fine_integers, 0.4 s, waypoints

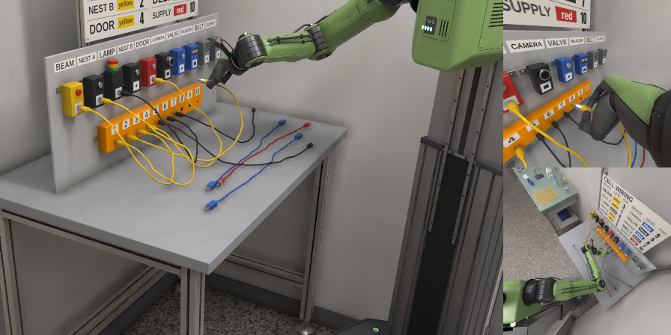R 377 -559 196, 38 -42 -82, -60 -79 13, 1, tips 20 36 105, 18 59 108, 6 45 62, -10 43 55. Base. Camera 1257 867 676, -54 -74 -40, -82 57 6
37746,-55861,19582,26146,-8214,7383,109,1976,3618,10544,1813,5923,10783,648,4532,6208,-989,4301,5504,0,0,0

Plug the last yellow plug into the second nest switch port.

44394,-51879,19684,26404,-11475,9955,0,2047,4391,10197,1941,5041,10304,648,4534,6200,-985,4229,5551,-2,0,-5
